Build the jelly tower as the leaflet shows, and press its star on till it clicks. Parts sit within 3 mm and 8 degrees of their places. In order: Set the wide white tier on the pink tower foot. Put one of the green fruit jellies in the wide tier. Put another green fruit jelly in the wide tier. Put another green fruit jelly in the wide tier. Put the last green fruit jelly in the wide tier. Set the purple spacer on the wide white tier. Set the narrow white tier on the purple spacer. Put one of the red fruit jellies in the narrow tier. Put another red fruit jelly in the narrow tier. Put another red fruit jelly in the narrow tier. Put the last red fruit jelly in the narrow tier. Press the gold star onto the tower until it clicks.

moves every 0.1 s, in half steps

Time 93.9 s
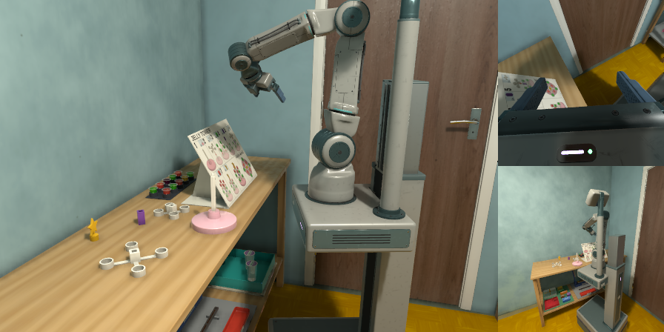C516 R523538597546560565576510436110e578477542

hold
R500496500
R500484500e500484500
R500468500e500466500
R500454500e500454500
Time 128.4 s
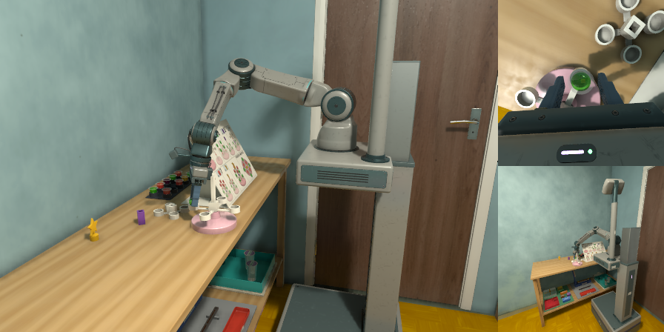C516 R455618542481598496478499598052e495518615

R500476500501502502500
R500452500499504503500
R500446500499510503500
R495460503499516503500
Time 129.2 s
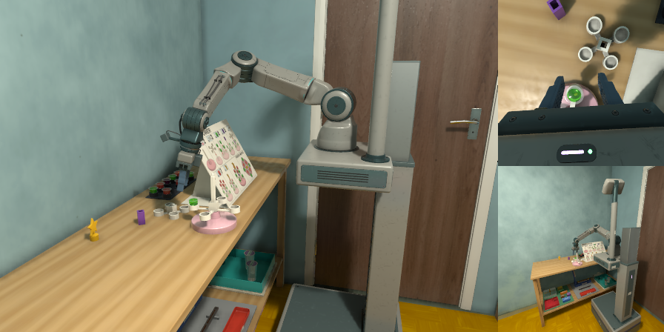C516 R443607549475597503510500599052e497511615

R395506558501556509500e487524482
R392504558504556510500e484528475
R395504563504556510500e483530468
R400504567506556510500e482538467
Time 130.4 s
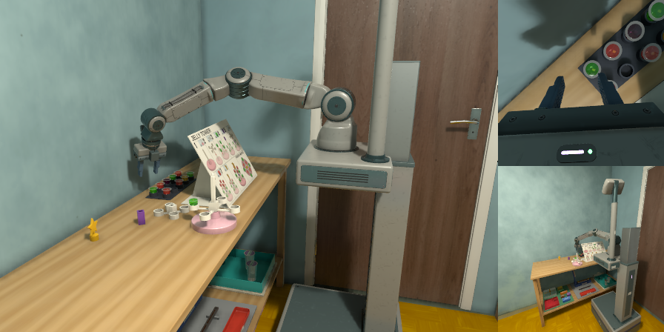C516 R405609600478593529579500561052e493526615

R526504614e532480582
R530502613e536480581
R531502615e539482577
R533504614e540484572
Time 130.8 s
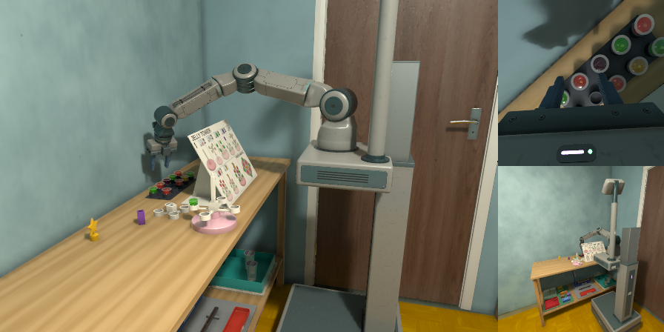C516 R411610623477593530579500562052e499523631

R533504609e543488570
R530504606
R525502590500500500500
R519502568
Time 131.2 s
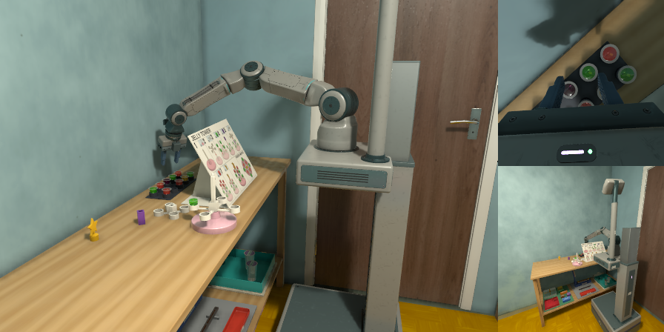C516 R416611643477593529579500562052e507521643

R511500536
R504500514
hold
hold
hold
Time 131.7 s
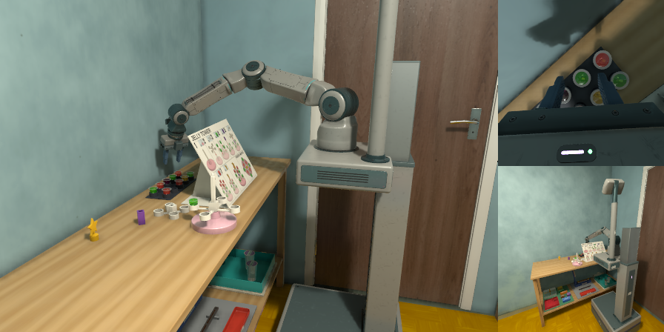C516 R417611646477593530579500562052e509520646

R500524500500500500497
R499550498
R501566497e492542503
R501560497
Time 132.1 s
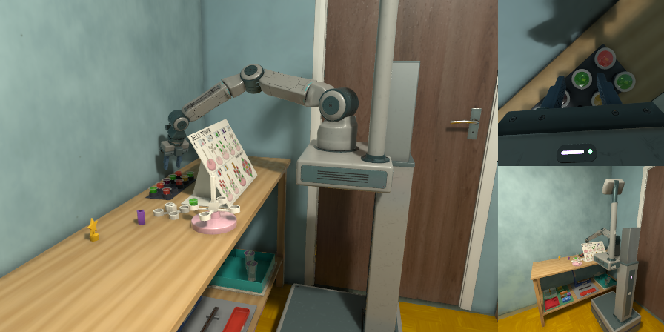C516 R417619646477593529579500562049e507525645

R503554501
R500546500
R500530500
hold
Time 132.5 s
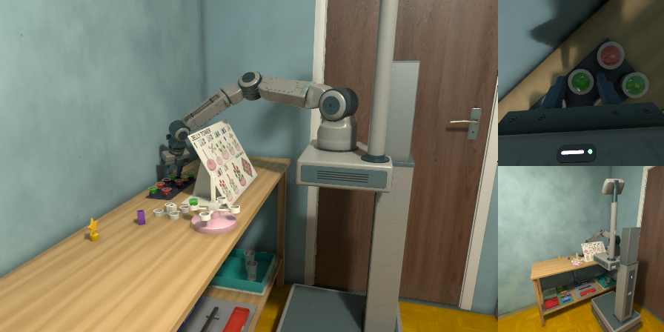C516 R417628646477593529579500562049e505531645

hold
hold
hold
R500500500500500500497
R500500500500500500496
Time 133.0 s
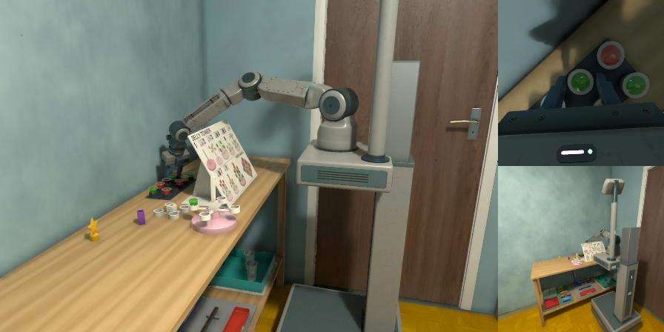C516 R417628646477593530579500562045e506531645

hold
R500500500500500500497
hold
R500500500500500500497
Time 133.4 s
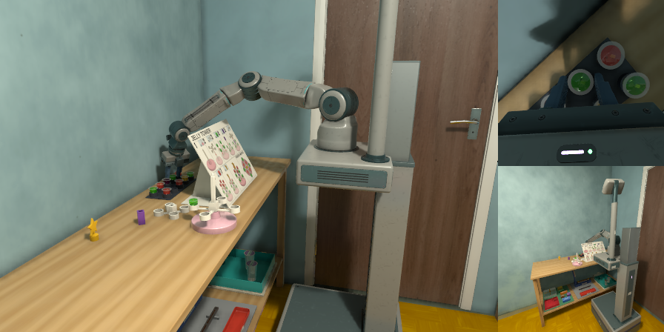C516 R417628646477593530579500562042e505531645

hold
R500500500500500500497
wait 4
R500472500
R500442500
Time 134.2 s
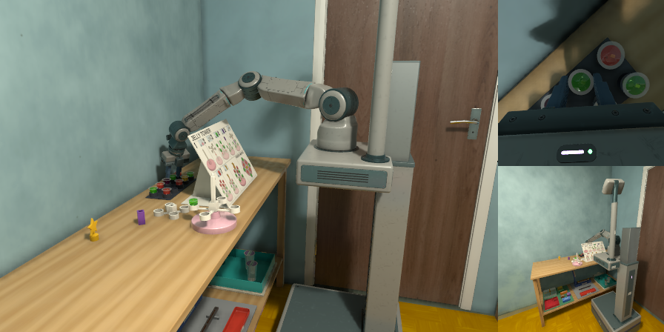C516 R417628646477593530579500562038e506530645

R500408500501496502500e521444511
R498394497500490500500e526440512
R492394479500488500500e520442502
R484406451500486500500
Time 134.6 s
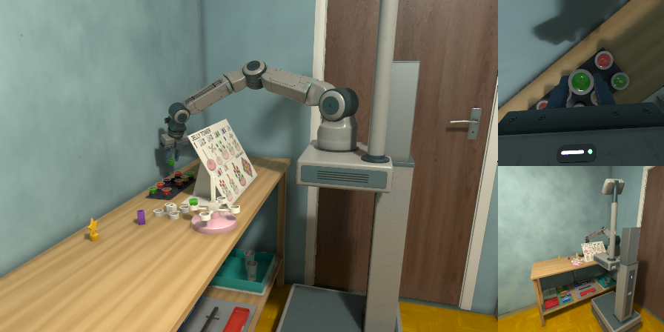C516 R417607645475593529575500566038e510518646

R476434420500484500500
R471458400500484500500
R469474390500486500500e468496449
R468476388500486500500e466502446
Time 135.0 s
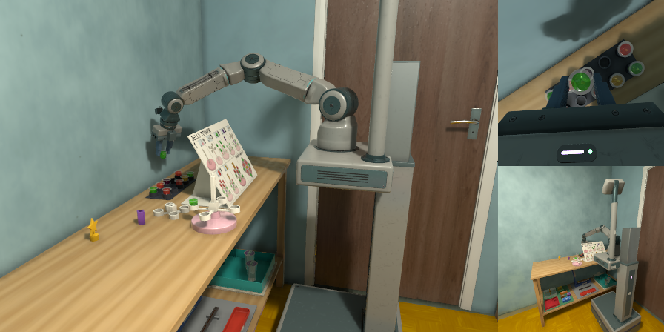C516 R411597626472593526568500574038e506513638

R468478388500484500500e467506443
R468478388500484500500e469504439
R475476388500486500500e472502440
R484474387500486500500e477498441
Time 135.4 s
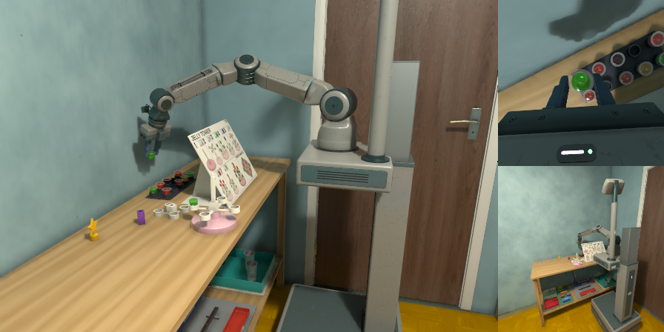C516 R405592603470593523560500580038e500514626

R500474387500484500500
R513472388498484501500
R536472395498486501500
R555474402500486500500e509462480
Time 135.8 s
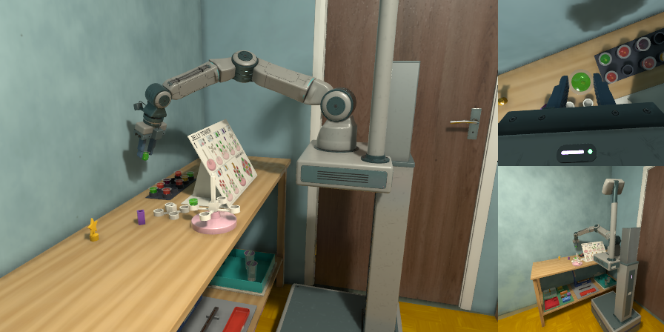C516 R406587583468593519552500586038e498510616

R575474416500484500500e517454494
R588476429499484498500e525448503
R600478445499486498500e532444510
R605480453499486498500e535446514
